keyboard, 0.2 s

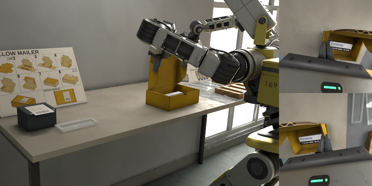R 249 286 1665, -21 96 20, 68 -1 73, 2. L 89 285 1514, -19 96 23, 77 0 64, 2. Base. Camera 474, 1 26 97, 100 -4 0

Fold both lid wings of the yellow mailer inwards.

R> d7 f6 s11 i4 e5 j5 x2 L> d12 f6 s6 i5 q5 j4 x2
